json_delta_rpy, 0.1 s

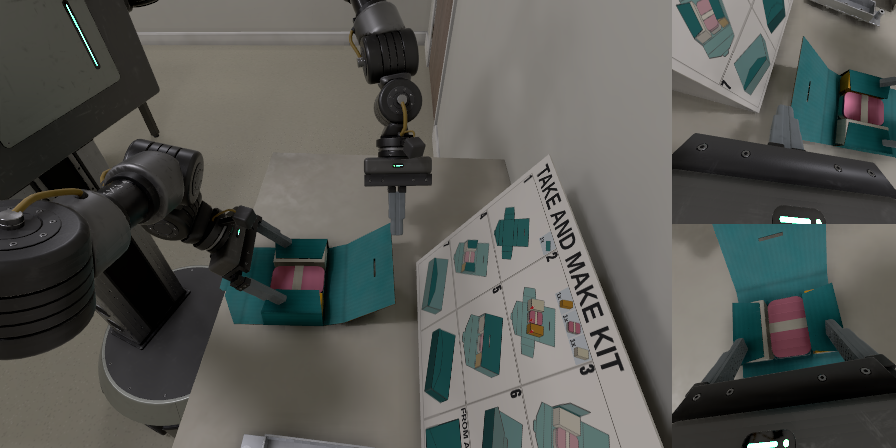R 474 10 830, 59 29 -75, 44 -90 0, 110. L 635 144 870, 27 -59 -76, -91 -41 -1, 0. Camera 766 -302 1397, -33 58 -74, 90 44 -5

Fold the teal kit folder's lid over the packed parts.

{"left": {"position": {"x": -4.3, "y": -1.8, "z": 6.3}}}
